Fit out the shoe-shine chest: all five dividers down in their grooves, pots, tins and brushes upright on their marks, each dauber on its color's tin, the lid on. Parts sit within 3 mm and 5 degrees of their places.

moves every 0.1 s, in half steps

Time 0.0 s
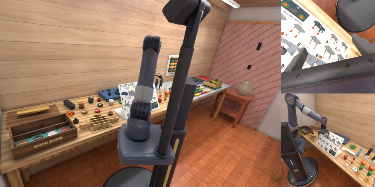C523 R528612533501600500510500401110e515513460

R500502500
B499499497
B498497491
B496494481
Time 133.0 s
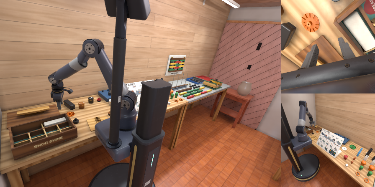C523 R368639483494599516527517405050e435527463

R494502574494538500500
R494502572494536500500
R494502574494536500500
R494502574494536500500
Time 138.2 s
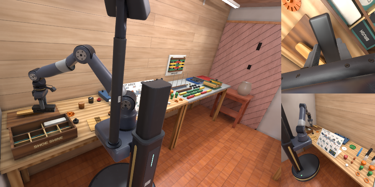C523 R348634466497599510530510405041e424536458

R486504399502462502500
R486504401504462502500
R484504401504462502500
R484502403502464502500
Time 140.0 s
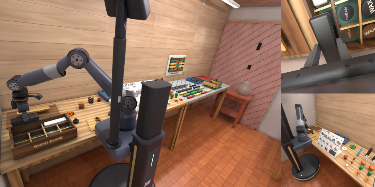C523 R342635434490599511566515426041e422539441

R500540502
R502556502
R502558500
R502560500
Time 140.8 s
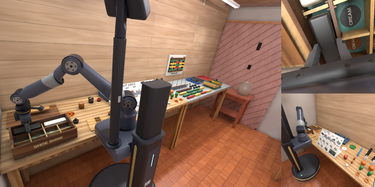C523 R342655434490599511566515426041e415548440

R502508500
hold
hold
hold
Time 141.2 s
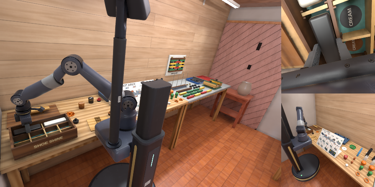C523 R342656434490599511566515426041e415548440

R500500500500500500510
R500500500500500500504
hold
hold
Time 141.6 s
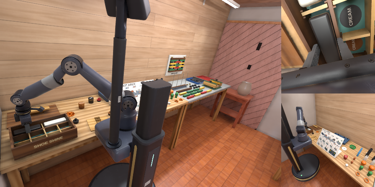C523 R342656434490599511566515426045e415548440

R502500502504500502500
R502498500510500509500
R502498500511500511500
R502498500508500508500
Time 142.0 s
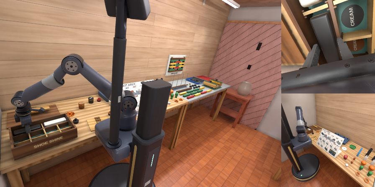C523 R342655434485597517565523427045e416547438

R502500500506500504500
R502500500502500502500
hold
hold
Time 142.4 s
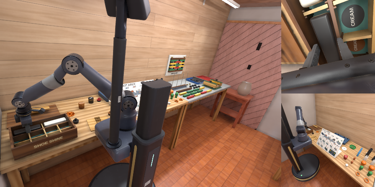C523 R342655434483597518564525428045e416547437

R500502500500500500486
hold
hold
hold
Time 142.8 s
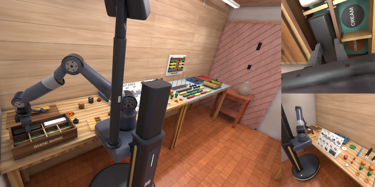C523 R342655434483597518564525428031e416547437

R502490502
R502470502
R504446508500500500528
R511430523498500498500
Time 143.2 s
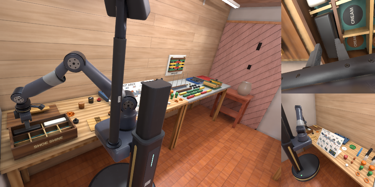C523 R342647435483597518565525428039e419543438

R521434549496502498500
R534460578496502496500
R542486597496502496500
R544498601494502496500
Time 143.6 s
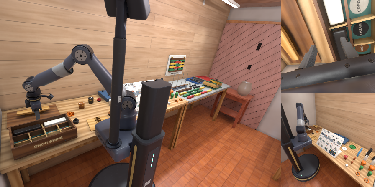C523 R350639452486598515564520426059e426534447

R544500603494504496500
R544502603496504496500
R544500605496502496500
R544502603496502496500
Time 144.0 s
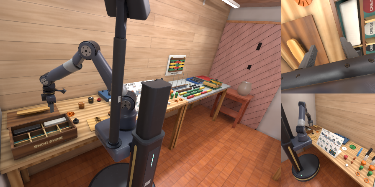C523 R358639471489599512563516424059e430530458

R542502601496504496500
R544502601496504496500
R544500605496502496500
R544502601496502496500
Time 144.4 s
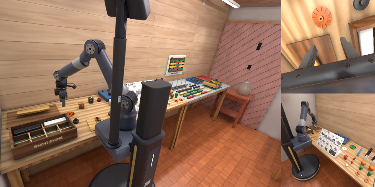C523 R369639496493599508562511422059e434528469

R544502603494502494500
R542502601494502496500
R542502601496504496500
R544504601496504496500
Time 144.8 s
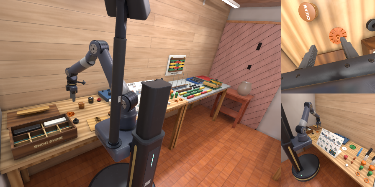C523 R378639518496600504560505421059e438529481

R540514597496502496500
R539532592496502496500
R530544570496502496500
R518550539498502498500
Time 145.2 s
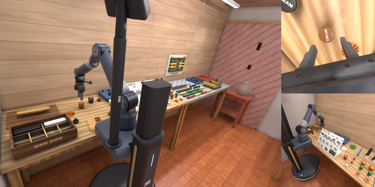C523 R386646535499600500560501420059e438535493

R507540514
R504522504
R502504500500500500500
hold
hold
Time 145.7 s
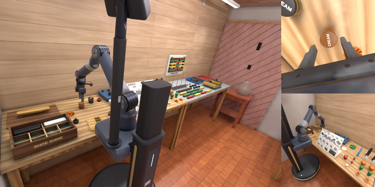C523 R386650536499600500559501419059e437538495

hold
hold
R498502498
hold
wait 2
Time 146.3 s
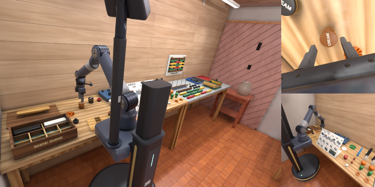C523 R386650536499600500559501419059e436538495

R502522498
R502542498
R502546498
R502536498
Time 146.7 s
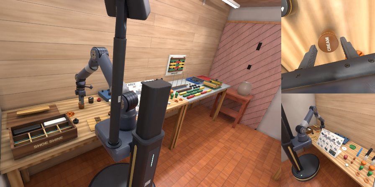C523 R386657535499600500559500419059e434541497

R502522498
R500512500
R500504500
hold
R502502500500500500484
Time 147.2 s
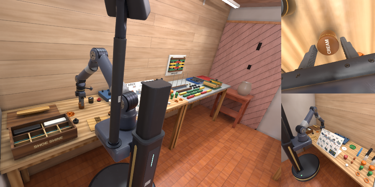C523 R386660535499600500559501420059e433542498

hold
hold
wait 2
R500500500500500500493
R500500500500500500504
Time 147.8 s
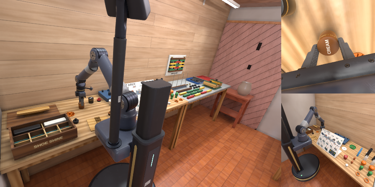C523 R386660535499600500559500420049e433542498

hold
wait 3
R502476498
R502446498
R500418498
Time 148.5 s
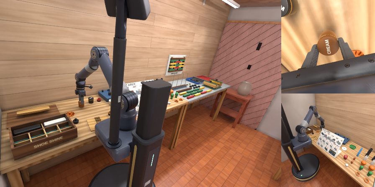C523 R386654535499600500559501419049e435539496

R498402492
R488408463500502500500
R478430433
R471460410
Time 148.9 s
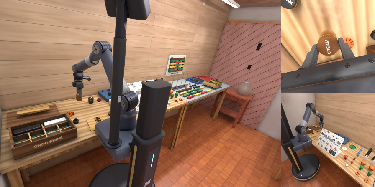C523 R383635528499600501559501419049e441530487

R468484396500502500500
R464500390
R464502390498502500500
R464504392498502500500
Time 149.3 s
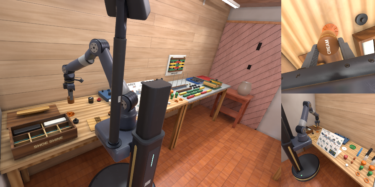C523 R375633505500600501558501418049e439527476

R466504394
R466504392
R466504394498502502500
R464504392
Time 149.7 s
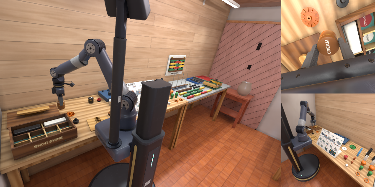C523 R368634482499600500556501417049e435527466

R464504392500502500500
R466504394500502500500
R464504390
R466502392498502500500
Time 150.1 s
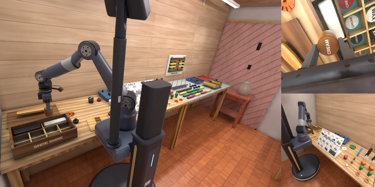C523 R359634458499600501555501417049e430530455

R466504394
R466504396
R466504394500502500500
R466504392
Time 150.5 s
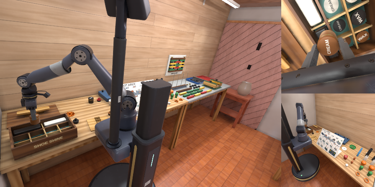C523 R352635438500600500554500416049e424536445

R468504398498502502500
R475502416
R481502441
R490502471
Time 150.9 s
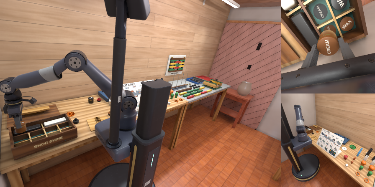C523 R345635417499600500553500415049e420542436

R498502492500500500500
hold
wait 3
R502500502
R502500504
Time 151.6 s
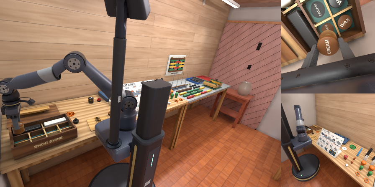C523 R345636416499600500553500415049e420543435

hold
hold
hold
R502518500
R502540500
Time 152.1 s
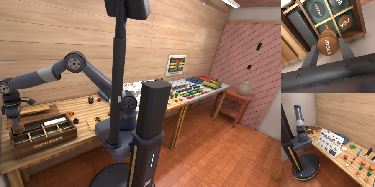C523 R345637416499600500553500415049e420543435

R502556502
R502560502
R502560502
R502556500
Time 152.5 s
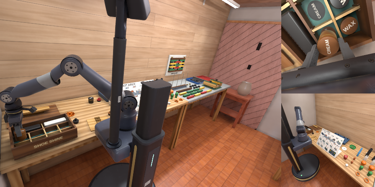C523 R345649416499600500553500415049e416548434

R502540500
R502528500
R502516500
hold
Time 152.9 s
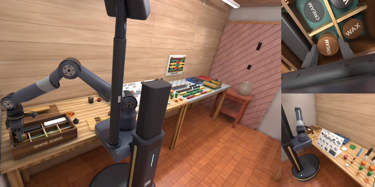C523 R345656416499600500553500415049e414552434

R502502500
hold
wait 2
R500500502500500500510
R500500502500500500509
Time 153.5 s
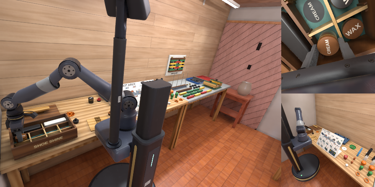C523 R345656416499600500553500415054e414552434

hold
hold
R502490500
R502472500
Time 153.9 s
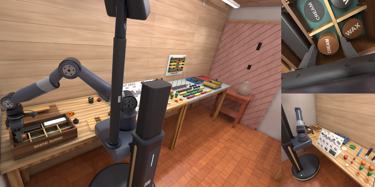C523 R345655416499600500553500415058e414551434

R505450510500502500500
R510434527
R519438553500504500500
R527464582500504500500
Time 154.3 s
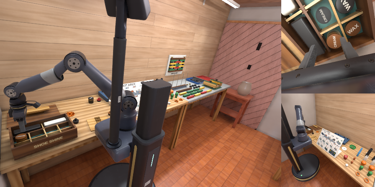C523 R348642424499600500552501414058e419543438

R534488598500506500500
R536498604500506500500
R538500604500504500500
R536500604500504500500
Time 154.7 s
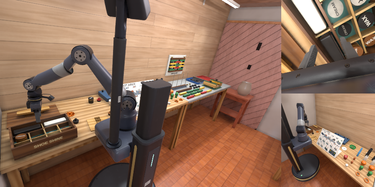C523 R355641443499600500549500413058e424535449

R536500604502506500500
R536502600502506500500
R536502600500504498500
R536502602500504498500
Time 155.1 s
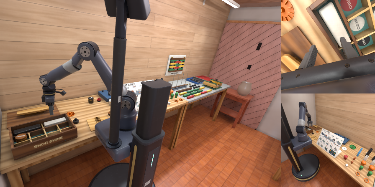C523 R363641468499600499545500411058e429531459

R536502604502506500500
R536500602502506500500
R536500604500506500500
R536502604500506500500
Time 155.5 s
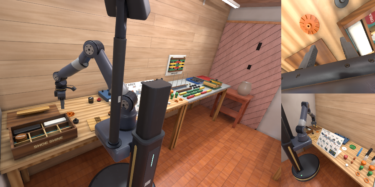C523 R371641491499600500541500409058e433529470

R536502604502506500500
R536502602502504500500
R536502602500504500500
R534502600500506500500
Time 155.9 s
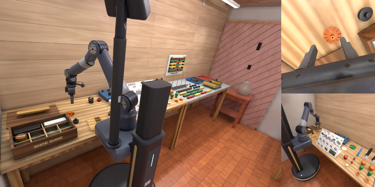C523 R379641513499600500538500407058e437530480

R536502604502506498500
R536502602502504498500
R536502604500504500500
R536502604500506500500
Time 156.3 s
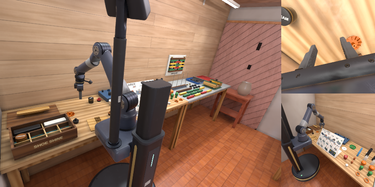C523 R387642535500600499534500406058e440533491

R536502602502506500500
R536502602502506500500
R534510600
R532522598500504500500
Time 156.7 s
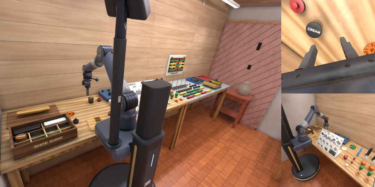C523 R395643557500600500531500405058e442538503

R526534576500506500500
R517542545
R509536519502502500500
R504518506
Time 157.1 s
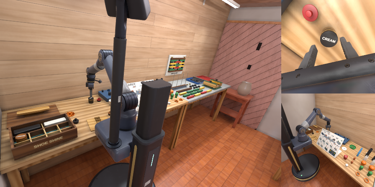C523 R398650566500600500528500404058e442546511

hold
hold
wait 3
R500502496
hold
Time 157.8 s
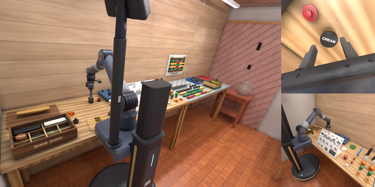C523 R398650566500600500528500404058e442546510

hold
hold
R500522498
R500542496
R500546496
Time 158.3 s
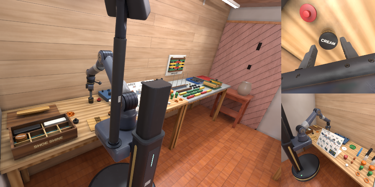C523 R398655565500600500528500404058e441548511

R500534498
R502522500
R502510500
R502504500
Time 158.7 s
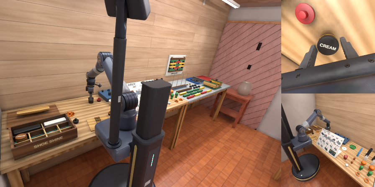C523 R398659565500600500528500404058e440550513

hold
R500502500500500500485
hold
hold
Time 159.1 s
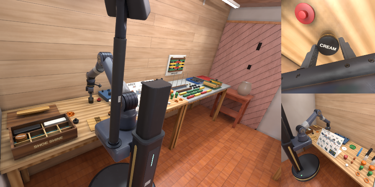C523 R398660565500600500528500404050e440550513

hold
hold
R502502498500500500493
R502502498500500500504
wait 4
R500478500
R500450500
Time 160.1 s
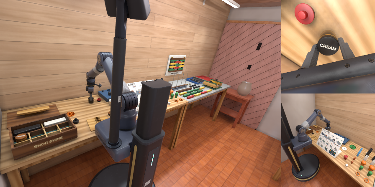C523 R398658565500600500528500404049e440549512

R500422500
R500408494
R492408469
R485422443500502500500
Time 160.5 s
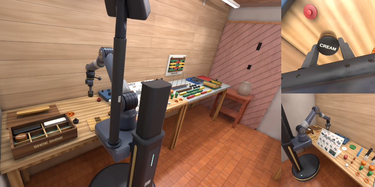C523 R397639562499600500528501404049e444540506

R479454417
R474478402
R472496396500502500500
R472500394
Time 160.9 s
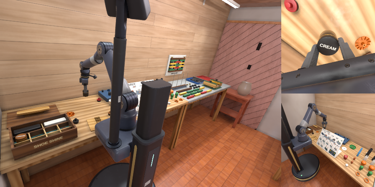C523 R392633543500600501527501404049e445531494

R472502394498502500500
R472504394
R474504396
R472504394500502500500
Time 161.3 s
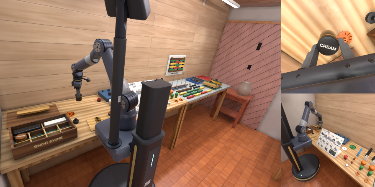C523 R385634520500600501526501403049e443526483

R474502396
R474502396
R474502398498502502500
R472504396
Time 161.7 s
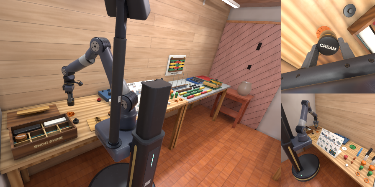C523 R380634500500600501525501403049e441524472

R472504398500502500500
R472504396500502500500
R474504398
R472504394
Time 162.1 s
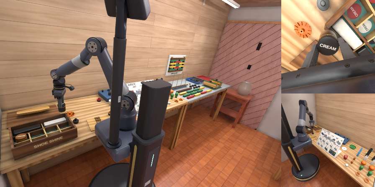C523 R372635475499600501523501403049e438525463

R472502394498502500500
R474502396
R474504400
R474504398500502500500
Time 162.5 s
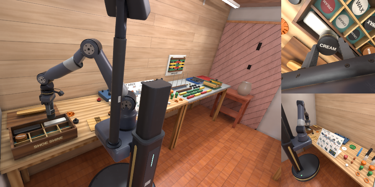C523 R367635455500600501522501403049e434527453

R472502396
R474502400498502502500
R478502423
R487502445
